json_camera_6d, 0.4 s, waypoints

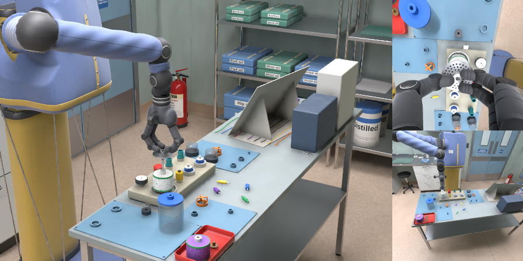R -115 72 2178, 1 92 38, -86 -19 47, 8, tips 0 -18 159, 15 14 160, -15 12 159. Base. Camera 1052, 0 -92 -38
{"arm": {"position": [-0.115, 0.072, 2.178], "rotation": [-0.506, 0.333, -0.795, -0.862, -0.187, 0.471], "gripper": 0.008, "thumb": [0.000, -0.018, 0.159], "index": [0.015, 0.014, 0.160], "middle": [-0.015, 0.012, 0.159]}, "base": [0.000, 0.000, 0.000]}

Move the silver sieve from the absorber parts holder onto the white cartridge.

{"arm": {"position": [-0.114, 0.078, 2.183], "rotation": [-0.503, 0.332, -0.798, -0.861, -0.121, 0.493], "gripper": 0.000, "thumb": [0.000, -0.015, 0.157], "index": [0.015, 0.009, 0.158], "middle": [-0.015, 0.009, 0.158]}, "base": [0.000, 0.000, 0.000]}
